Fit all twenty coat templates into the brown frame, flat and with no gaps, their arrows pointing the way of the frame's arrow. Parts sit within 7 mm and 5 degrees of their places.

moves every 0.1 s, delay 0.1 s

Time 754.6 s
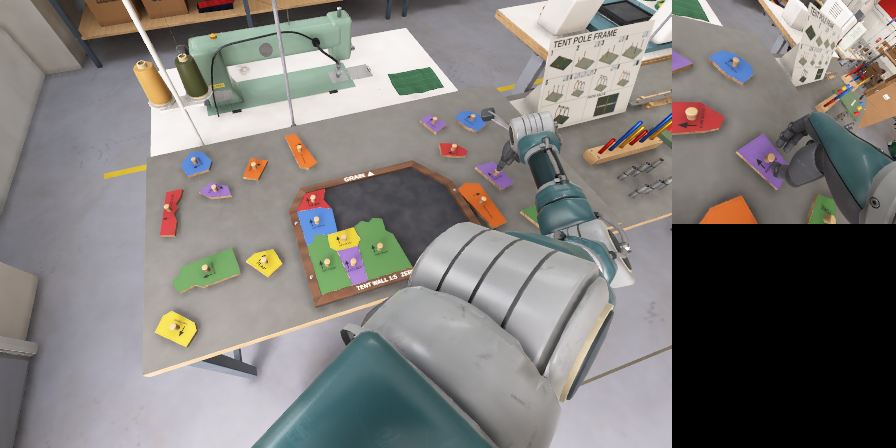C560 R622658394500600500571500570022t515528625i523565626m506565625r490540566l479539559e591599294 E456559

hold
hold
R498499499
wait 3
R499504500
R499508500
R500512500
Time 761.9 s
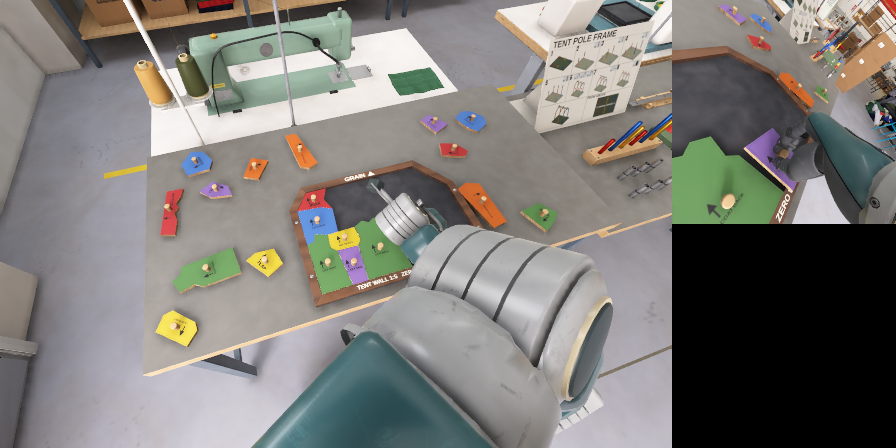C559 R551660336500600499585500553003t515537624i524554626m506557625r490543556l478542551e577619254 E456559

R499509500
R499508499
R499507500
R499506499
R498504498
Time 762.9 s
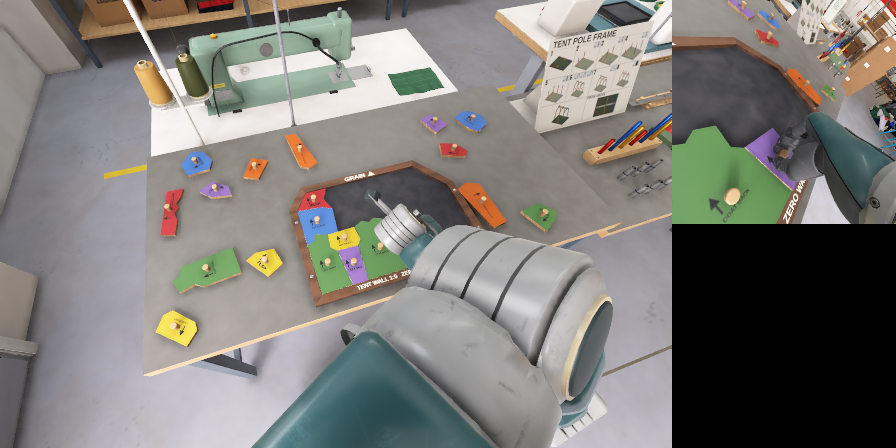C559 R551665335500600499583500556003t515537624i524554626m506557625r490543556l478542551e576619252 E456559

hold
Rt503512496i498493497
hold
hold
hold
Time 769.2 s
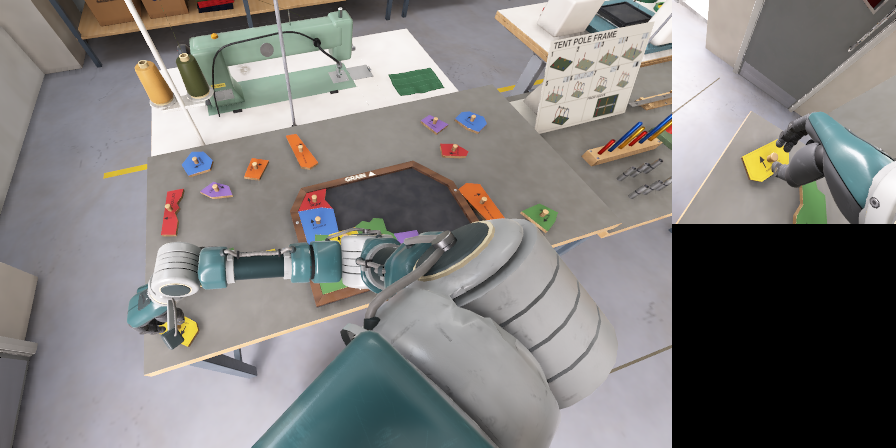C559 R413662286501600499403500476022t515529625i524565625m506566625r490540566l478539560e516623305 E456559

R500513499t500503500i500498500m500497500
R500509499t500506500i500496500m500495500
R500504499i500496500m500495500
R500501499t500505500i500496500m500495500
Rt500505500i500496500m500495500
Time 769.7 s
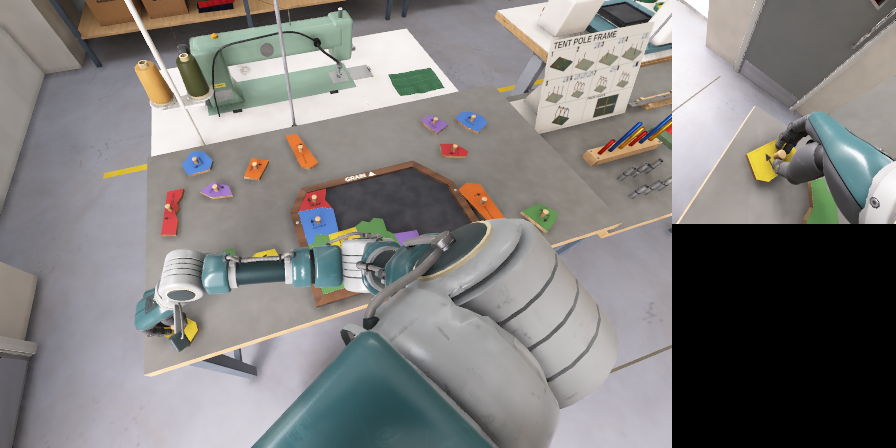C559 R413667286501600499403500476012t515534625i524561625m506561625r490540566l478539560e517624304 E456559

Rt500505500i500496500m500495500
Rt500501500i500495500m500495500
Rt500504498i500499499m500499499
Rt501509497i499498499m500498498r500500498l500501498
Rt501514495i499497498m500497497r500500497l501500497
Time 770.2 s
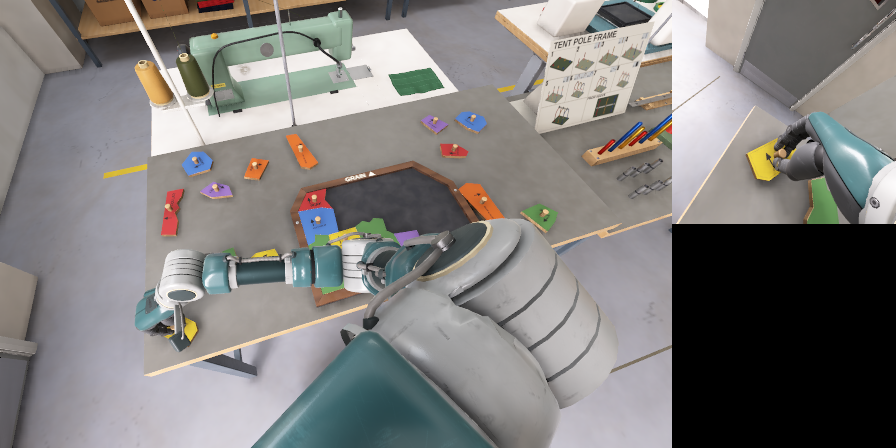C559 R413667286501600499403500476006t515536625i524558625m506556625r490540566l478539560e517624304 E456559

Ri499495498m500496498r500500497l501501497
R500499499t501511497i499494498r500500497l501501497
R500493499t501510497i498493498m499495498r500500497
R500485499r500500497l500500498
R502476501500501500500r500500497l500500498
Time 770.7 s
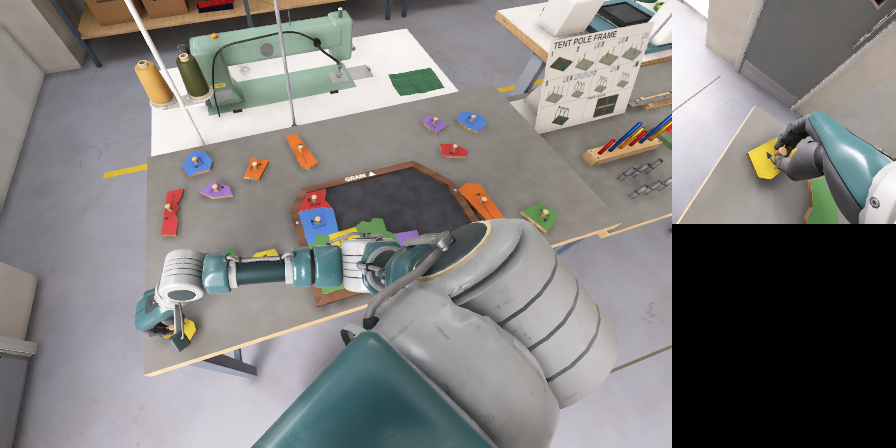C559 R413665286501600499403500476004t515539624i524559625m506556625r490540561l479540555e517623305 E456559

R506472504500504500500
R513473511500508500500m500497499r500501497l500501498
R520479518500513500500
R530488528501520499500
R538495534501526499500r500501499l500501498
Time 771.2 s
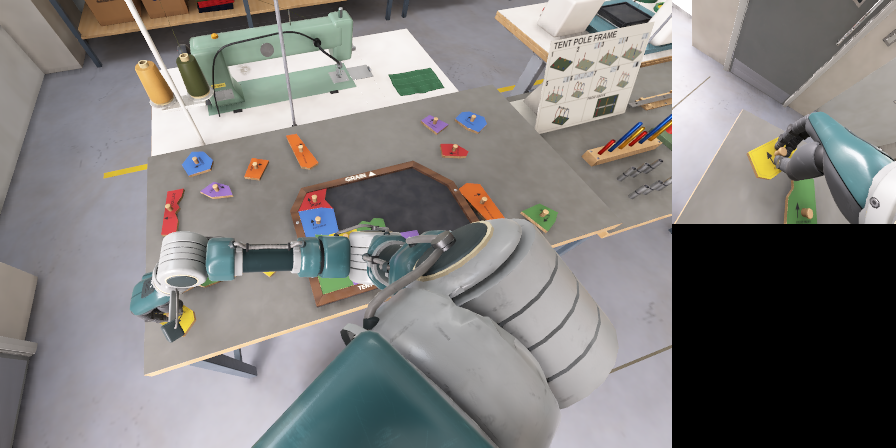C559 R422653294500600499400500495004t515539624i524559625m506556625r490541557l478541552e525623307 E456559

R546499539500530499500
R550500541500532500500
R552501541501533500500r499501499
R553501539501533499500
R554500536500533499500
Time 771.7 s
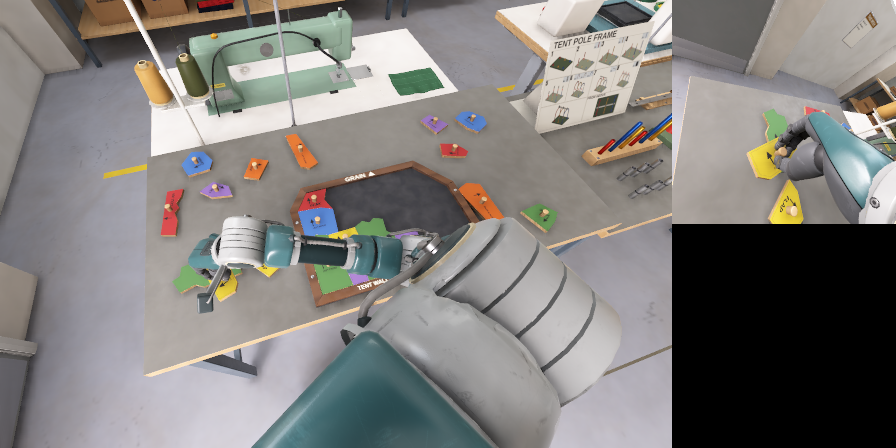C559 R444653313500600499411500545004t515539624i524559625m506556625r490542556l478542551e549623302 E456559

R555500535500533499500
R556501533501534499500e536493485
R557501531501534499500
R558500529501533499500
R560500527500533499500
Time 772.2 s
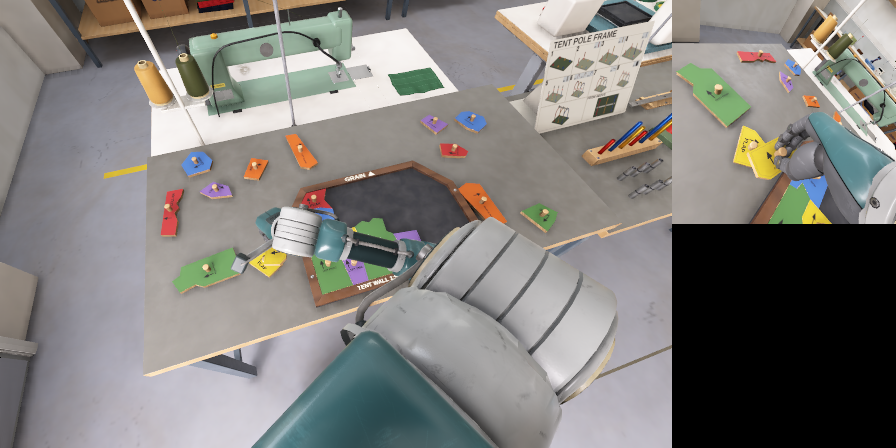C559 R477652333499600499457500590004t515539624i524559625m506556625r489543556l478542551e568620293 E456559

R561501525500534499500
R561501523500534499500t500509497i499492497
R562501520500533499500e518495478
R563501519500533498500e516495479
R565501517500534498500e512497478
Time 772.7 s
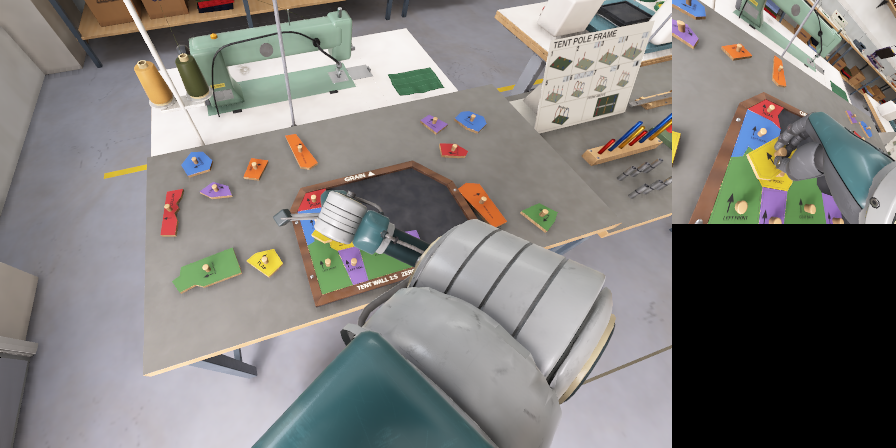C559 R505652344499600499509501600003t514539624i524558625m506556625r489543556l478542551e578617282 E456559

R565501515500534499500e508499478
R562503512500531499500e506500480
R556506509500528499500e503501483
R546510506500523499500e501501486
R535512504500518499500
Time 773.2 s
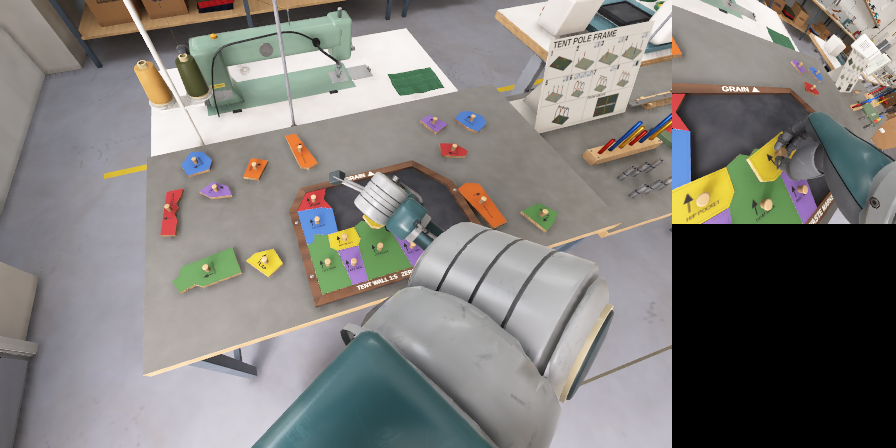C559 R539654351500600500563500578003t514539624i524558625m506556625r489543556l478542551e581617272 E456559

R523511502500512499500
R514508501500507499500
R506504500t503509497
R502501500500501500500
hold
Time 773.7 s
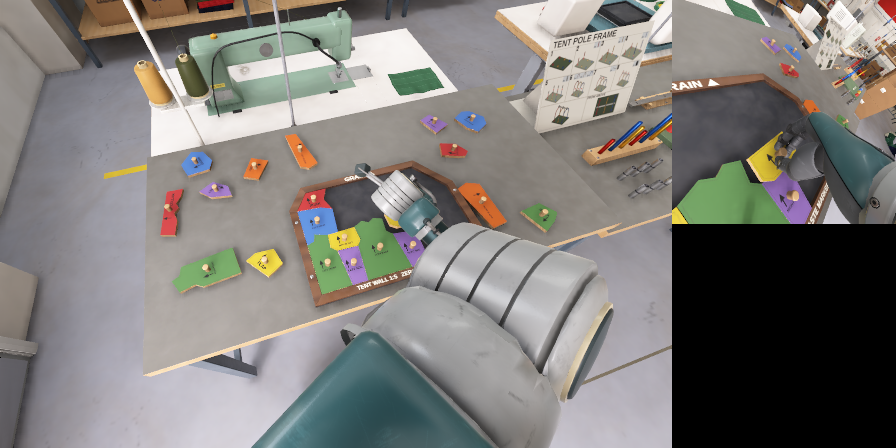C559 R546658352500600500572500570003t514539624i524558625m506556625r489543556l478542551e580617269 E456559

R499500499
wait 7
R499500500
hold
R499499500
hold
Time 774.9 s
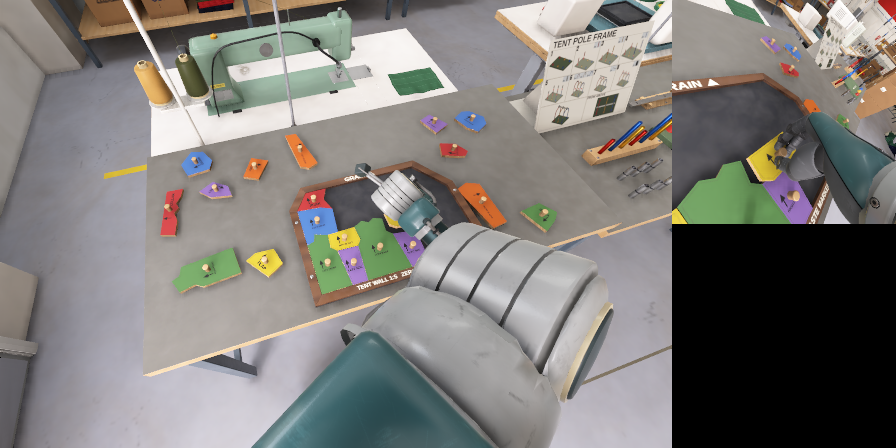C559 R546658352500600500572500570003t514539624i524558625m506555625r489543556l478542551e580618270 E456559

Rt503509497i498492497
hold
hold
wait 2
R500503499500503500500
R500506499500506500500
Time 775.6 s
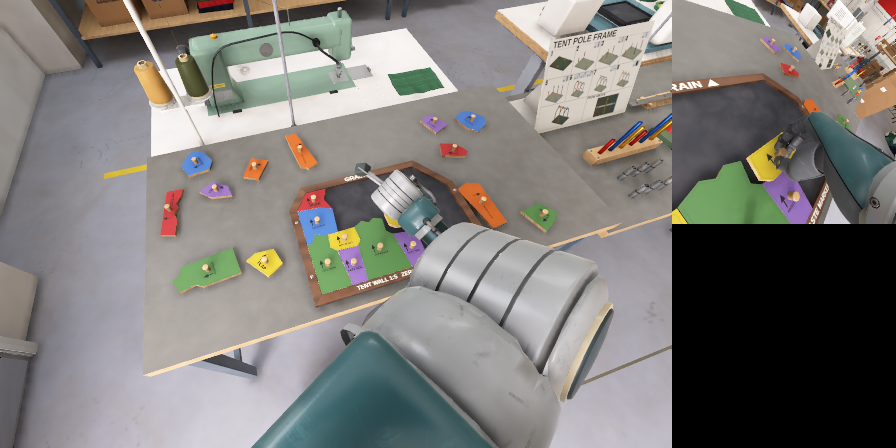C559 R546658352500600500573500569003t515539624i524558625m506555625r489543556l478542551e579618270 E456559

R500508499500506500500
R500508499500504500500
R500509499
R500510499500501500500
R499509499
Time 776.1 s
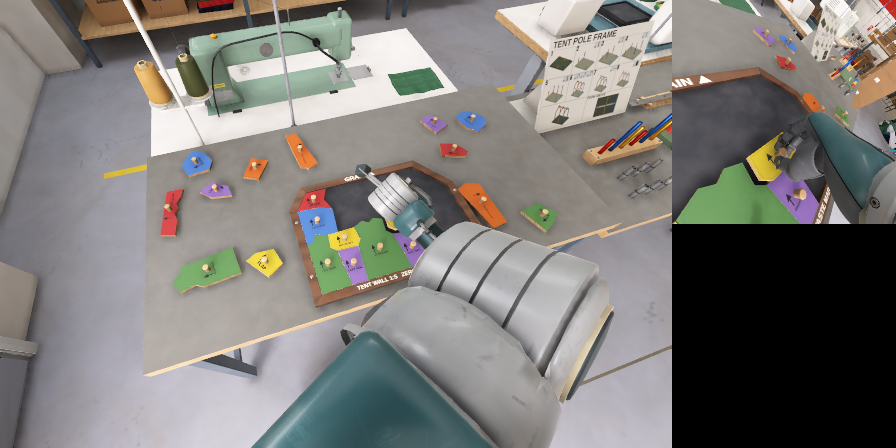C559 R546662352500600499577500564003t515539624i524558625m506555625r489543556l478542551e576620269 E456559

R499507499
R498504499
R498502498
R497500497
R497500497
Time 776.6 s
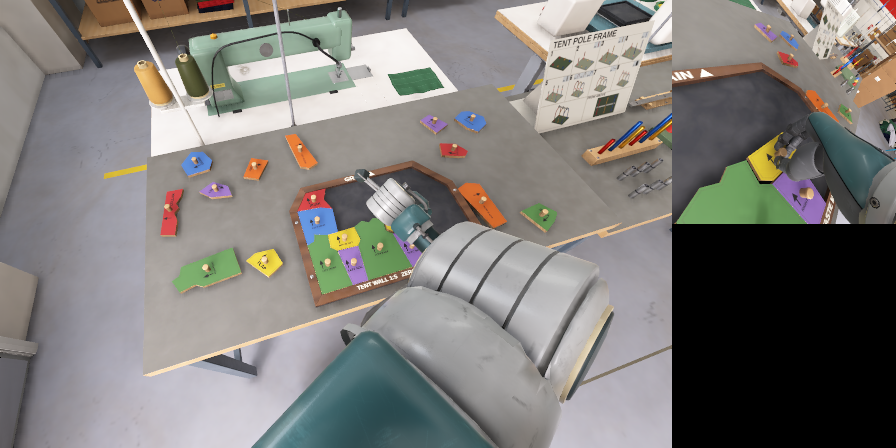C559 R546665352500600499577500564003t515538624i524558625m506555625r489543556l478542551e576621268 E456559

R498501497
R499502498
hold
hold
hold
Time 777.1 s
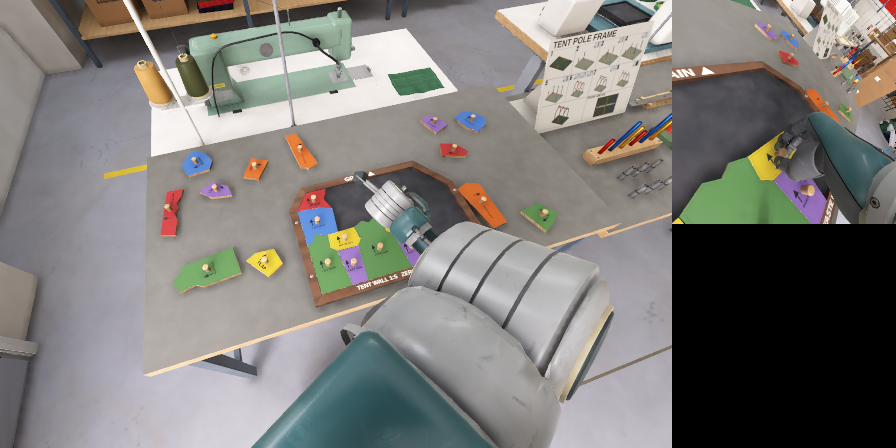C559 R545666351500600500577500564003t515538624i524558625m506555625r489543556l478542551e575621268 E456559

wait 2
R499501500t501505499i499496499m500499500e502498503
Rt500499500i500499500m500499500
Ri500501500m500501500
Rt500499500i500502500m500502500
R499501499t500498500i500503500m500503500
R499499499t500497500i500503500m500504500
R499491499t500491500i500507500m500509500r500500503l500499503
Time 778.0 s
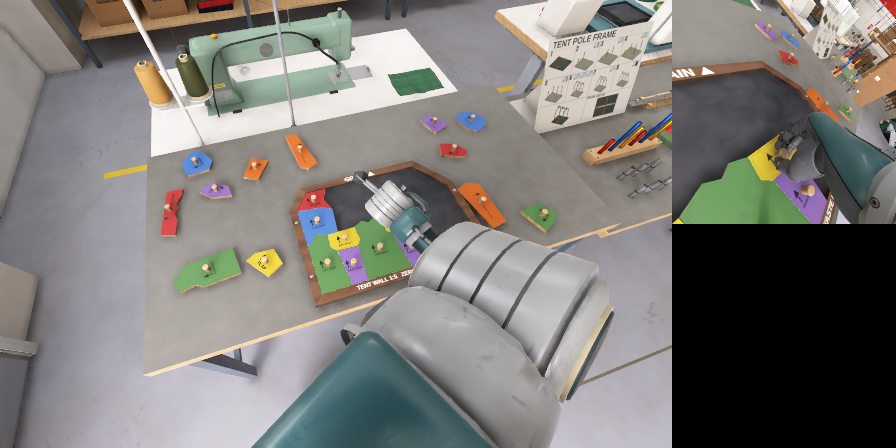C559 R545666351500600499577500564009t514536624i524561625m505558625r489543556l478542551e576620269 E456559

R499480499t501491500r500499504
R497473499500499499500t501495500i499502500r500498507l501498506
R493472498500497499500m501501500l501499503
R484478497500493500500r500501503l501498503e504497511
R474485496500489500500r500500502l501499503
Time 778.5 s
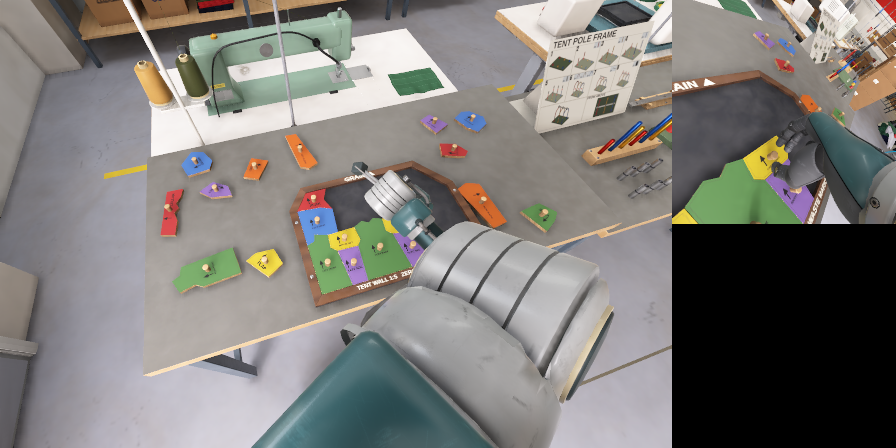C559 R543655351501600500575500566022t515528624i524566625m506566625r490541563l478540556e577619271 E456559

R462493495500484500500r500500502
R452497493500479500500
R445500490500476500500r500499501
R441500489500474500500l500500501e491502519
R439500488500473501500e488502521
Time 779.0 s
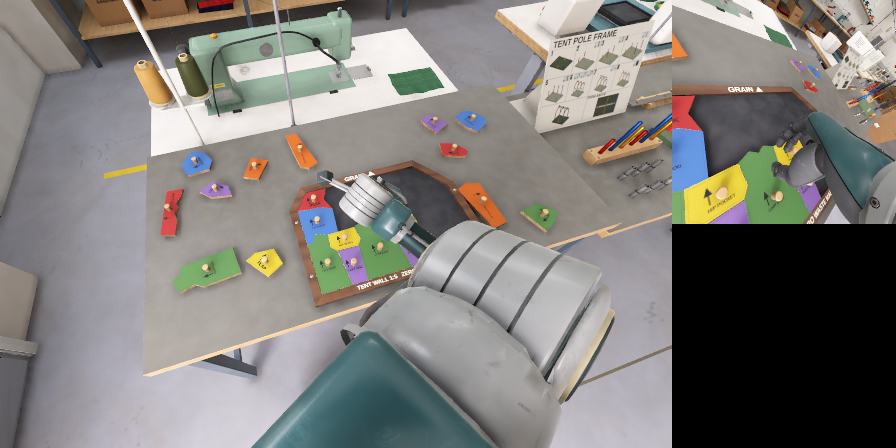C559 R517652347501600500544500590022t515528624i523565625m506565625r490540566l479539559e574620279 E456559

R439499488499473501500e485503521
R440500486499473501500e481505520
R440500486500473501500e479505520
R440500484500473501500e477505519
R440499484500473501500
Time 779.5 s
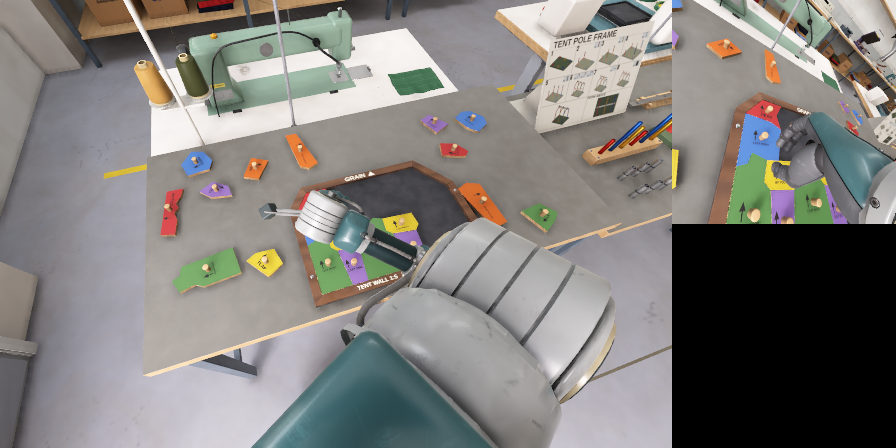C559 R489652341501600499502501600022t515528624i523565625m506565625r490540566l479539560e563623290 E456559

R440500483500473501500
R441500482499473501500
R441500481499474501500
R441499480500474501500
R441499479500473501500
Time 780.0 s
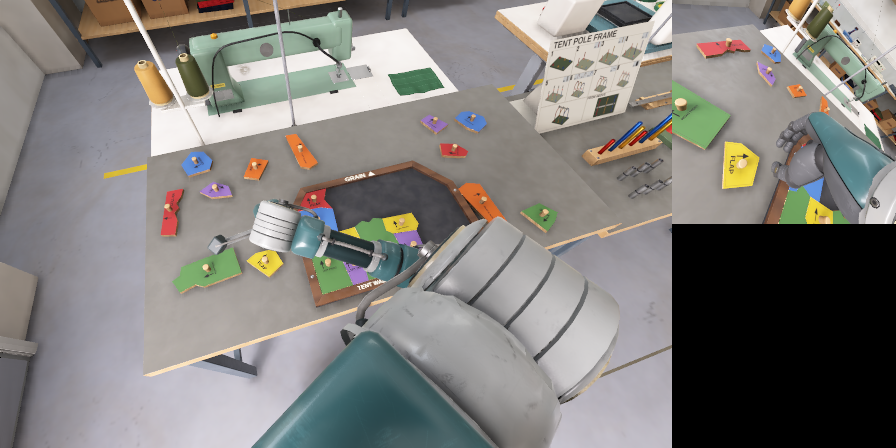C559 R458653333501600499455501589022t515528624i523565625m506565625r490540566l479539560e546626298 E456559

R442500479500473501500e465498517
R446502480499475501500
R451505481499477501500
R461508483499482501500
R470510487500486501500
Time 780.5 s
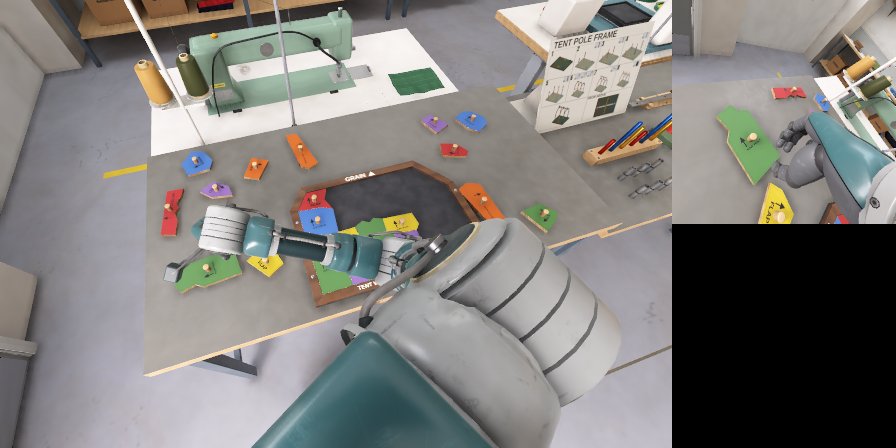C559 R431654323502600499421502561022t515528624i523565625m506565625r490540566l479539560e529625304 E456559

R480510491500491502500
R488508495500495501500
R495504496499498501500
hold
hold
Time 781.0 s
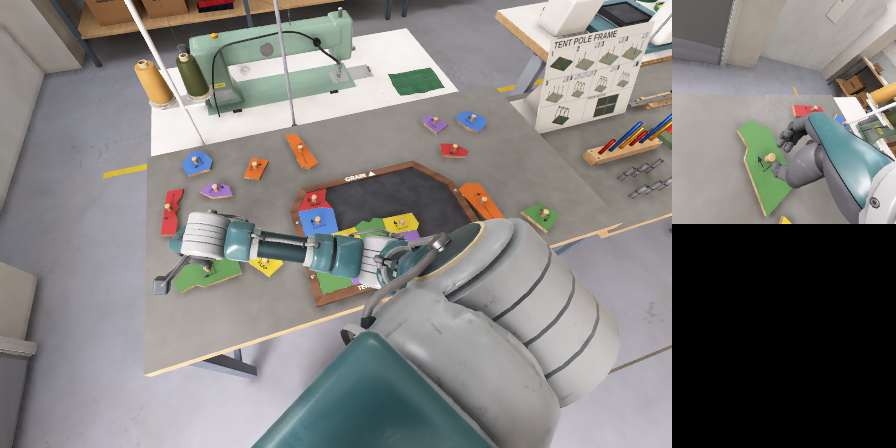C559 R423658320501600499414501551022t515528624i523565625m506565625r490540566l479539560e526624304 E456559

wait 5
R500500498
hold
R501500498
hold
hold
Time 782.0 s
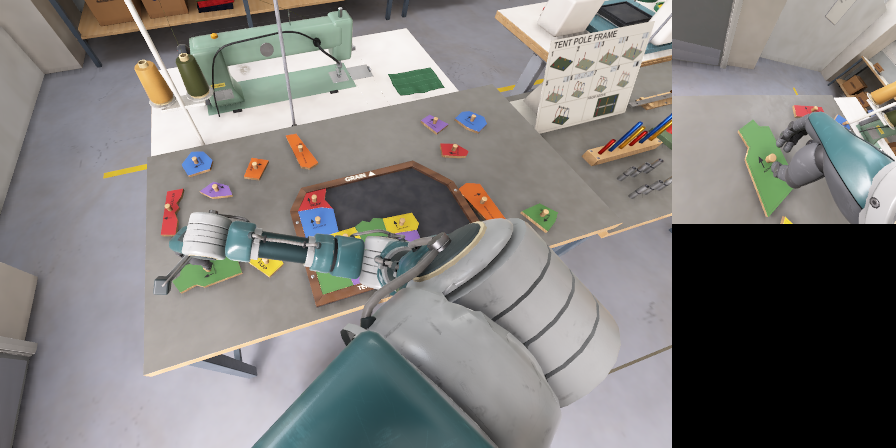C559 R424658320500600499414501551022t515528624i523565625m506565625r490540566l479539560e526625304 E456559

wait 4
R499504499
R499508500
R500513500
R500515500
R500515499
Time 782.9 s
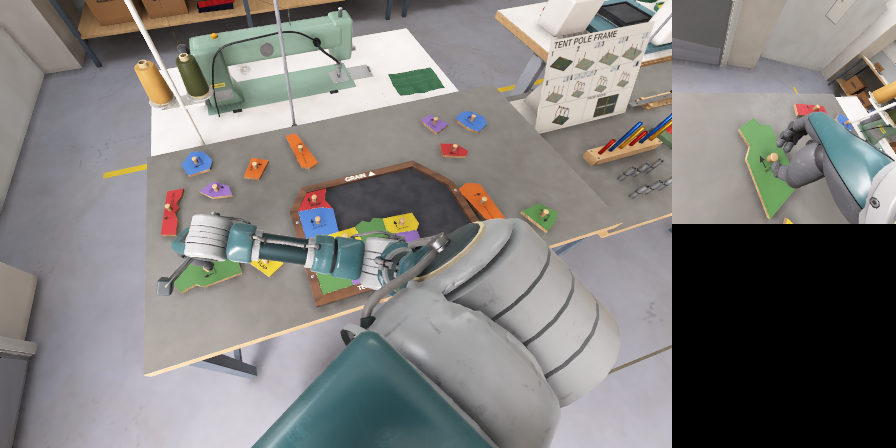C559 R423662320501600499414501551022t515528624i523565625m506565625r490540566l479539560e526625303 E456559

R499512499t500502500i500498500m500498500
R500508499t500504500i500496500m500496500
R500504499t500504500
Rt500504500i500496500m500496500
Rt500504500i500496500m500496500
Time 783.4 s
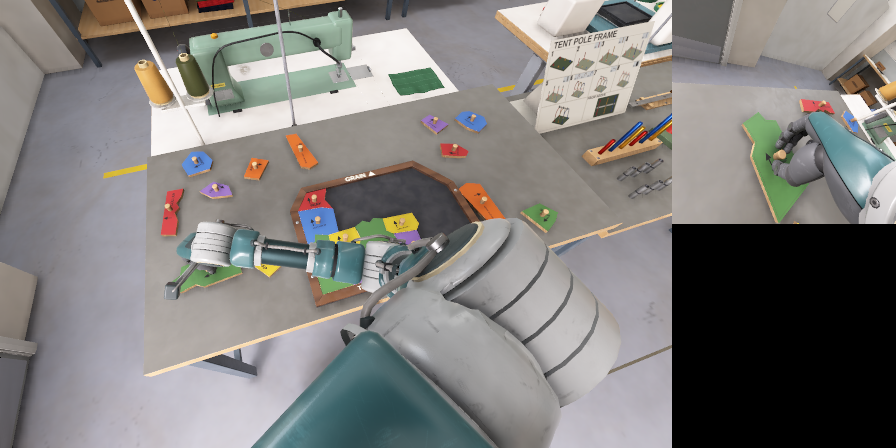C559 R423667320500600499414501551015t515532624i523562625m506562625r490540566l479539560e527626302 E456559

Rt500504500i500496500
Rt500504500i500496500m500496500
R500500499t500499500m500496501
Ri500501500m500496501
Rt500504499i500498500m500500499
